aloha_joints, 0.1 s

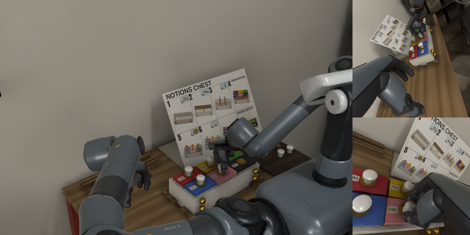R joints 104 63 -109 135 55 -76 123, 504 -95 118, 0 1 -100, 93 -37 -1, 20, tips 16 26 124, 25 63 125, 6 63 125, -14 43 57. L joints 90 116 -83 136 125 -51 -28, 439 260 209, 1 0 -100, -52 85 0, 66, tips 17 -6 124, 27 -88 125, 6 -88 125, -13 -40 67. Torso joints 590. Base. Camera -333 623 936, 73 -47 -50, -54 -84 0
[1.575, 2.028, -1.446, 2.373, 2.184, -0.882, -0.487, 0.68, 0.017, -0.006, 0.124, 0.027, -0.088, 0.125, 0.006, -0.088, 0.125, -0.013, -0.040, 0.067, 1.807, 1.103, -1.906, 2.360, 0.960, -1.321, 2.152, 0.21, 0.016, 0.026, 0.124, 0.025, 0.063, 0.125, 0.006, 0.063, 0.125, -0.014, 0.043, 0.057, 0.590, 0.000, 0.000, 0.000]

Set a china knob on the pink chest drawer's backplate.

[1.571, 2.030, -1.449, 2.374, 2.184, -0.878, -0.492, 0.69, 0.017, -0.006, 0.124, 0.028, -0.088, 0.125, 0.006, -0.088, 0.125, -0.013, -0.040, 0.067, 1.812, 0.939, -1.835, 2.244, 1.212, -1.554, 2.489, 0.05, 0.018, 0.035, 0.122, 0.025, 0.056, 0.123, 0.006, 0.059, 0.124, -0.013, 0.043, 0.057, 0.591, 0.000, 0.000, 0.000]
